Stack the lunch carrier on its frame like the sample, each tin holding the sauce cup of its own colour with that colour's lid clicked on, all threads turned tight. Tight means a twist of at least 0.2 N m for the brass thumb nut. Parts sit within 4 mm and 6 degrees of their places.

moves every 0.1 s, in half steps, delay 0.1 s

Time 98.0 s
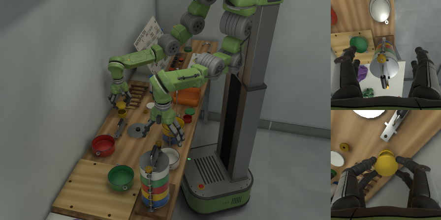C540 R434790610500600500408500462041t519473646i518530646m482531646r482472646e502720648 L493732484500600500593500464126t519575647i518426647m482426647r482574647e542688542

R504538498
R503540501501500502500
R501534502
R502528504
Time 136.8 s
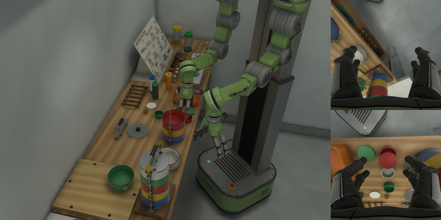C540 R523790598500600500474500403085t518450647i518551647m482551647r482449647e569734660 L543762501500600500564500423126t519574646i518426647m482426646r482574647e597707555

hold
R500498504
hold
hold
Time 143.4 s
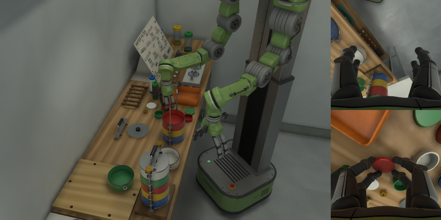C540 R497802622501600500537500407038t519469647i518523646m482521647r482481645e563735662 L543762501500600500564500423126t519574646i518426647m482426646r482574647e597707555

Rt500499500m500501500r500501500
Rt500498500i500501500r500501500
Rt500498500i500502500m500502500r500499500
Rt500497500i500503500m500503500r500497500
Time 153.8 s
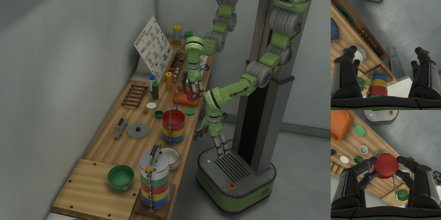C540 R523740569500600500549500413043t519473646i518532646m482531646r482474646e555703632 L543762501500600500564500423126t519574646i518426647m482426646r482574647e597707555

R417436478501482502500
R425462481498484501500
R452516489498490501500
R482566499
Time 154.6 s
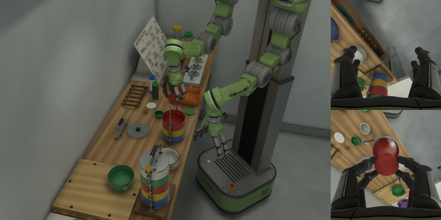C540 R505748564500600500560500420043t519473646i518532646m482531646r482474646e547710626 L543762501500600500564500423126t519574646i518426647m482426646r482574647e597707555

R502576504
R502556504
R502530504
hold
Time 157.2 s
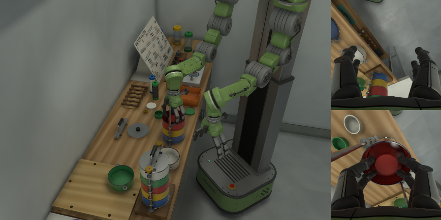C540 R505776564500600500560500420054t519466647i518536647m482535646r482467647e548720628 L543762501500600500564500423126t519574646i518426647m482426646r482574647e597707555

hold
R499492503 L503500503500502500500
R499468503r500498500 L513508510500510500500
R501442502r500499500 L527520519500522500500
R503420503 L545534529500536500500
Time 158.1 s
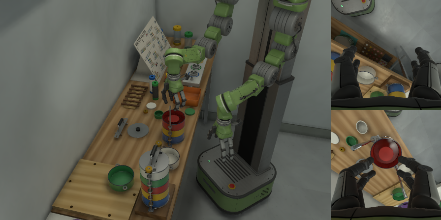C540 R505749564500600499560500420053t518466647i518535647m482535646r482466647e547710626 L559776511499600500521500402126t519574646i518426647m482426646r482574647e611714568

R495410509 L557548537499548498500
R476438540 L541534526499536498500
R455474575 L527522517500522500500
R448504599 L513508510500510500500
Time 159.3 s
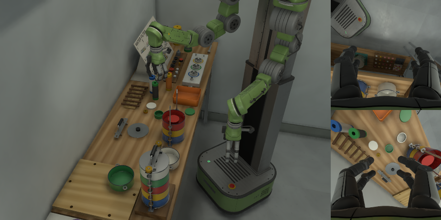C540 R483746614500600499560499420053t518466647i518535647m482535646r482466647e546709652 L569784517500600500492500400126t519574646i518426647m482426646r482574647e619717575

L501500502
hold
hold
hold
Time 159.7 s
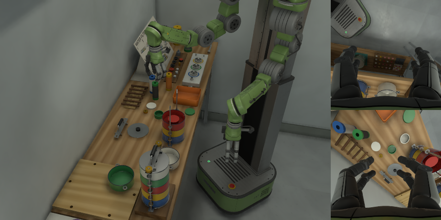C540 R483747615500600500560500420053t518466647i518535647m482535646r482466647e546710652 L569785517500600500492500400126t519574646i518426647m482426646r482574647e619717576

hold
B502501497
B507505487
B516510472
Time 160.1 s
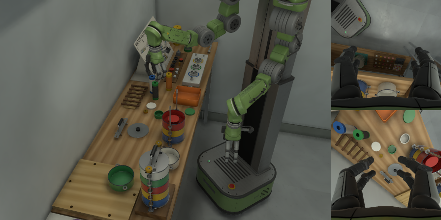C540 R482747616500600499559500419053t518466647i518535647m482535646r482466647e546710652 L567784517500600500490500400126t519574646i518426647m482426646r482574647e617717574

B524514458
B531518447
B536521438
B540523431
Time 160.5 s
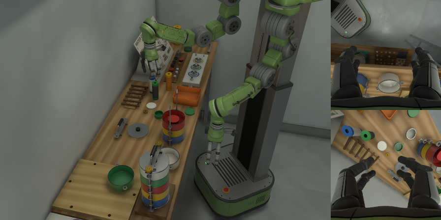C540 R473747624500600500546500411053t518466647i518535647m482535646r482466647e541710650 L541784513500600500475500403126t519574646i518426647m482426646r482574647e600717563

B542523428
B541523428
B539522431
B536520437
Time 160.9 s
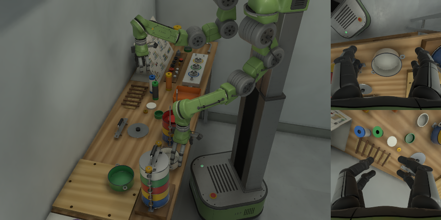C540 R462747638500600500526500403053t518466647i518535647m482535646r482466647e535710649 L505785515500600500455500411126t519574646i518426647m482426646r482574647e573717551

B531517447
B524514458
B515510472
B507505487
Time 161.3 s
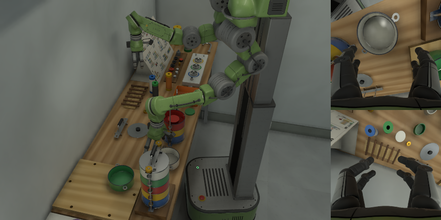C540 R457747648500600500513500401053t518466647i518535647m482535646r482466647e531710649 L483785520500600500443500418126t519574646i518426647m482426646r482574647e556717547

hold
hold
hold
hold
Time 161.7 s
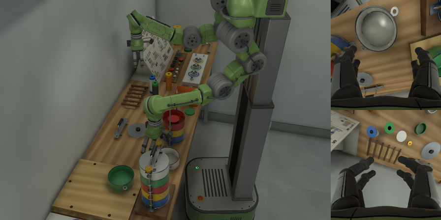C540 R459746649500600500512500401053t518466647i518535647m482535646r482466647e531710649 L484784521500600500443500418126t519574646i518426647m482426646r482574647e556717547

hold
hold
hold
hold
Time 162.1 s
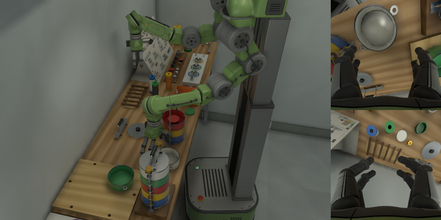C540 R457747649500600500512500401053t518466647i518535647m482535646r482466647e531710649 L483785520500600500443500418126t519574646i518426647m482426646r482574647e555717547

hold
L482492483
L458488461
L434486439
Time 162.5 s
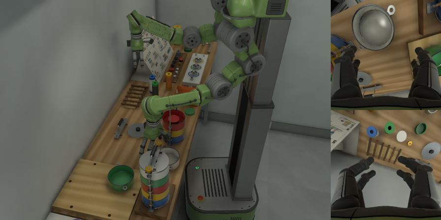C540 R458747649500600500512500401053t518466647i518535647m482535646r482466647e531710649 L479783517500600500443500418126t519574646i518426647m482426646r482574647e550716544

L420488427
L414492423
L416498422
L418508423
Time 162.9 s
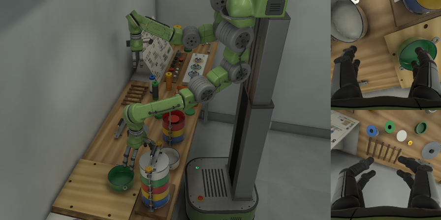C540 R457747649500600500512500401053t518466647i518535647m482535646r482466647e531710649 L460783500501600501443501418126t519574646i518426647m482426646r482574647e529712533

L423516428
L440518445
L459514463497500503500
L480506482
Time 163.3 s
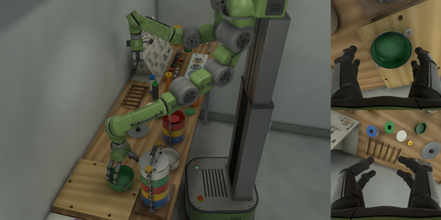C540 R457747648500600500512500401053t518466647i518535647m482535646r482466647e531710649 L446786488501600501443501418126t519574646i518426647m482426646r482574647e513705522

hold
hold
hold
hold
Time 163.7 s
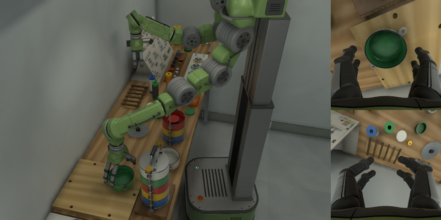C540 R458747649500600500512500401053t518466647i518535647m482535646r482466647e531710649 L446786487500600500443500418126t519574646i518426647m482426646r482574647e512705522

L501500502
L501512502500502500500t500494500i500505500m500506500r500495500
L503534503
L503540503500502500500t500495500i500504500m500505500r500495500
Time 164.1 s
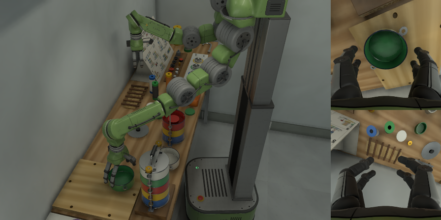C540 R458747649500600500512500401053t518466647i518535647m482535646r482466647e531710649 L445790487500600500442500418123t519569647i518431647m482431647r482570647e511706522

L505532502t500497500i500504500m500505500r500496500
L503518503t500497500i500504500m500505500r500496500
L503508501i500504500m500505500r500496500
Lt500497500i500504500m500505500r500496500
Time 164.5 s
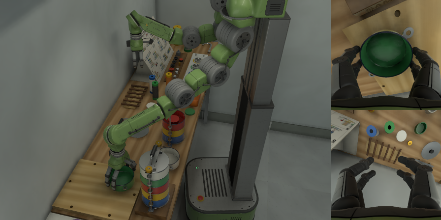C540 R458747649500600500512500401053t518466647i518535647m482535646r482466647e531710649 L445795487500600500442500419114t519565647i518435647m482438647r482564647e510707521

Lt500497500i500504500m500505500r500496500
Lt500497500i500503500m500499500r500496500
Li500504500m500499500r500501500
Lm500506501r500496501
Lt500495502i500510502m500513502r500490502
Lt500490502i500515502m500517502r500483502
Li500514502m500515501
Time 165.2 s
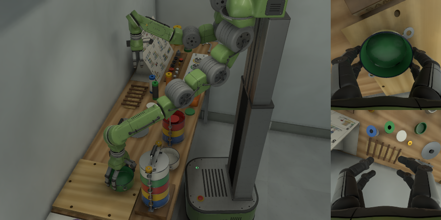C540 R458747649500600500512500401053t518466647i518535647m482535646r482466647e531710649 L445795487500600500442500419106t519562647i518440647m482441647r482562647e510707521

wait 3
L503498503
hold
L503496503
hold
hold
L503478503500502500500
L504458509500504500500
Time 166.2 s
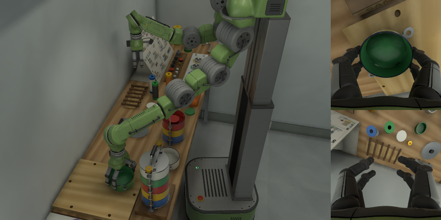C540 R458747649500600500512500401053t518466647i518535647m482535646r482466647e531710649 L446795487500600500441500419106t519562647i518440647m482441647r482561647e511707522

L503438533500512500500
L505426559500520500500
L506420582500526500500
L506424599500528500500
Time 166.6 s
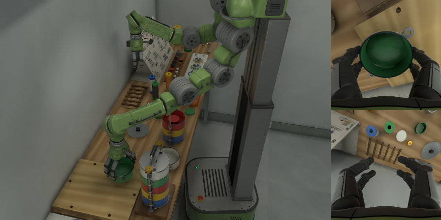C540 R458747648500600500512500401053t518466647i518535647m482535646r482466647e531710649 L446781495500600500433499426106t519562647i518440647m482441647r482561647e517707529

L506428608500528500500
L507430610502526499500
L506430608501526497500
L506432608501528497500
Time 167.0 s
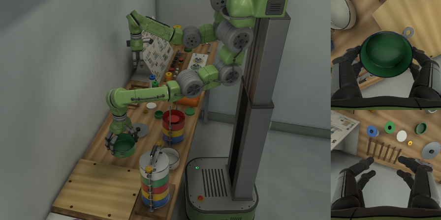C540 R458747649500600500512500401053t518466647i518535647m482535646r482466647e531710649 L447766518499600499419499441106t519562647i518440647m482441647r482561647e523704540

L507432610502528499500
L507432610502526499500
L506430608501526497500
L506430608501528497500
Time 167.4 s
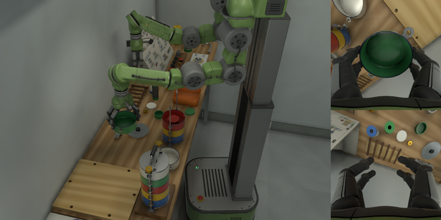C540 R458747649500600500512500401053t518466647i518535647m482535646r482466647e531710649 L448752541499600499409499458106t519562647i518440647m482441647r482561647e525699548

L507430610502528499500
L506432608500528500500
L505432606500526500500
L505434602502524499500
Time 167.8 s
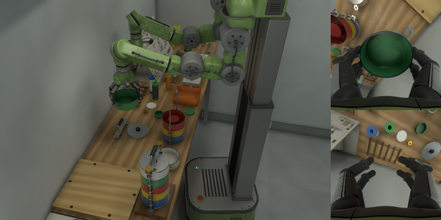C540 R458747649500600500512500401053t518466647i518535647m482535646r482466647e531710649 L449737565499600499402499478106t519562647i518440647m482441647r482561647e524691557

L507448579502520499500
L504464552502514499500
L504482524
L503494507
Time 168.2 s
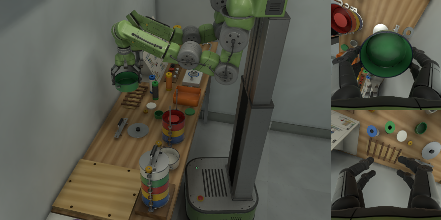C540 R458747649500600500512500401053t518466647i518535647m482535646r482466647e531710649 L450727580500600500400500491106t519562647i518440647m482441647r482561647e522685562

L504498498
hold
B499500501
B493498506
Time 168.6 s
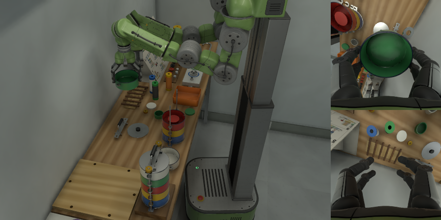C540 R458747649500600500512500401053t518466647i518535647m482535646r482466647e531710649 L450727581500600500400500491106t519562647i518440647m482441647r482561647e522685562

B480494516
B466490528
B455486537
B448483543
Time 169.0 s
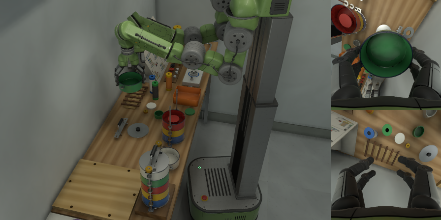C540 R463748644501600500518500402053t518466647i518535647m482535646r482466647e541709649 L460728575501600500401501485106t519562647i518440647m482441647r482561647e539685561

B444482546
B445483546
B450484542
B459487535
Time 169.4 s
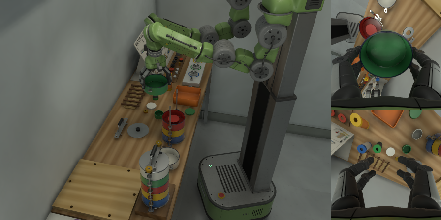C540 R485746636499600500532500405053t518466647i518535647m482535646r482466647e557710650 L491726567499600500404499472106t519562647i518440647m482441647r482561647e567685563

B470490525
B484495513
hold
hold
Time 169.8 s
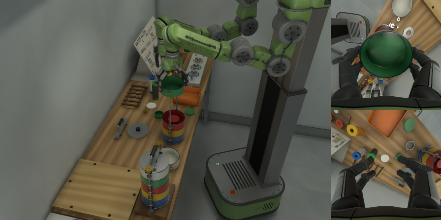C540 R494746633500600499537500407053t518466647i518535647m482535646r482466647e563710652 L504727565499600500406499465106t519562647i518440647m482441647r482561647e577685565

hold
L501500497500502500500
hold
hold
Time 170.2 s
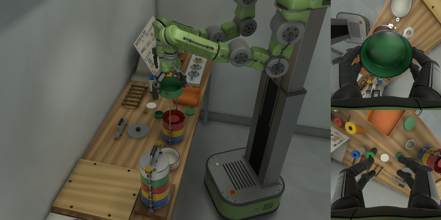C540 R491747632500600500537500407053t518466647i518535647m482535646r482466647e563710652 L501728564500600500406500466106t519562647i518440647m482441647r482561647e577685565

hold
hold
hold
hold
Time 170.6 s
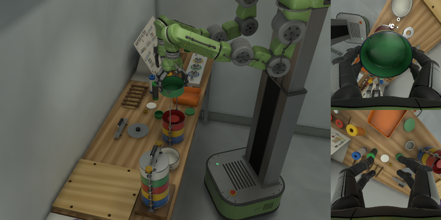C540 R493747633500600500537500407053t518466647i518535647m482535646r482466647e563710652 L503727565500600500406500466106t519562647i518440647m482441647r482561647e577685565

L498520496
L500538494500498500500
L505528496
L504506498
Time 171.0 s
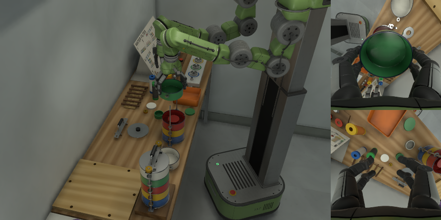C540 R492747633500600500537500407053t518466647i518535647m482535646r482466647e563710652 L502733564500600500406500466106t519562647i518440647m482441647r482561647e577689565

hold
hold
hold
hold
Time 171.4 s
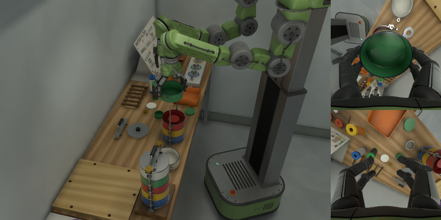C540 R493747633500600500537500407053t518466647i518535647m482535646r482466647e563710652 L502733564500600500406500466106t519562647i518440647m482441647r482561647e577689565

L504498498
R504498500 L504498498
hold
hold
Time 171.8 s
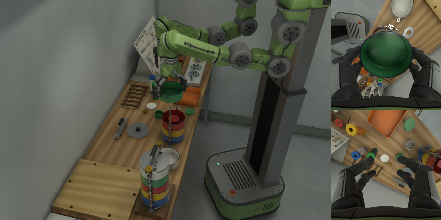C540 R493747633500600500537500407053t518466647i518535647m482535646r482466647e563710652 L502733564500600500406500466106t519562647i518440647m482441647r482561647e577689565

hold
L514518503
L521538504
L519546505
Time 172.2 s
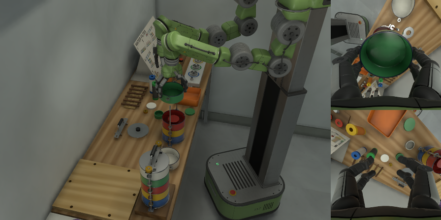C540 R493747633500600500537500407053t518466647i518535647m482535646r482466647e563710652 L504737564500600500406500466106t519562647i518440647m482441647r482561647e579692565

L512544502t499492501i501514502m501515502r501485502
L506536500
L504526500
L502522499
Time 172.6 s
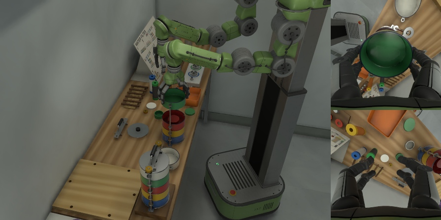C540 R493747633500600500537500407053t518466647i518535647m482535646r482466647e563710652 L505745564500600500406500466106t518562647i518440647m482441647r482561647e581697565

L503520501
L503510501
hold
hold
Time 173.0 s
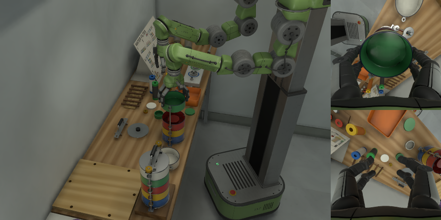C540 R493747633500600500537500407053t518466647i518535647m482535646r482466647e563710652 L505748564500600500406500466106t518562647i518440647m482441647r482561647e581699565

L504508498
L504522498
L502534499
L502542499
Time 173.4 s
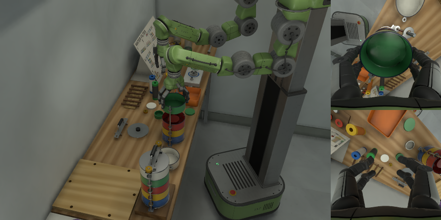C540 R493747633500600500537500407053t518466647i518535647m482535646r482466647e563710652 L505753564500600500406500466106t518562647i518440647m482441647r482561647e582702565

L502554499
L503562501
L503550501
L503532501
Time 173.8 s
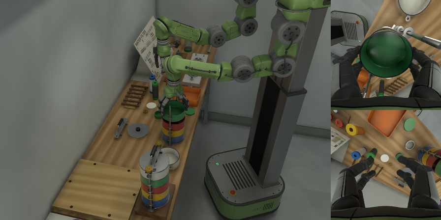C540 R493747633500600500537500407053t518466647i518535647m482535646r482466647e563710652 L505765564500600500406500466106t518562647i518440647m482441647r482561647e582708565

L502514499
hold
L504500500
hold
R504502498500498500500t500497500i500502500m500502500r500497500 Lt500494501i501511501m501511501r501488502
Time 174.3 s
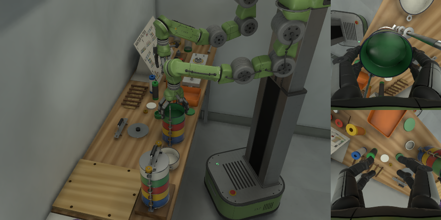C540 R493747633500600500537500407053t518466647i518535647m482535646r482466647e563710652 L505767564500600500406500466106t518562647i518440647m482441647r482561647e582709565

R517518493500490500500t500491500i500508500m500508500r500492500 Lt500498501i500504501m500504501r500496501
R532538484500478500500t500491500i500509500m500509500r500491500e529520503 Lt500501500i500499500m500499500r500501500
R553564476500466500500e551530503 Lt500501500i500499500m500499500r500501500
R567582468500456500500e561544505 L502492499t500502500i500498500m500498500r500502500e497500499
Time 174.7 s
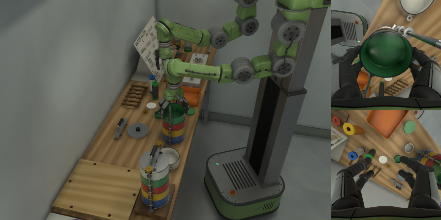C540 R497753630500600500548500412069t518457647i518542647m482542646r482458647e570714652 L505767564500600500406500466109t518563647i518439647m482439647r482563647e583709565

R574590465500450500500 L502464499t500502500i500498500m500498500r500502500e497478499
R575590462500448500500 L502432499t500505500i500494500m500494500r500505500e496462500
R575592462498448501500 L502408499t500509500i500490500m500489500r500509500
R574594465498450501500 L504396498
